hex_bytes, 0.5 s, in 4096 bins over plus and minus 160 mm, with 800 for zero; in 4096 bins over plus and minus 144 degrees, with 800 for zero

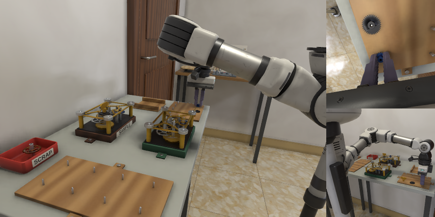R 171 265 863, -1 100 0, -96 0 29, 11. Base. Camera 294, 2 33 94, 100 -6 0

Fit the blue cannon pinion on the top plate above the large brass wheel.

A3F86267D800800800ECC800800800
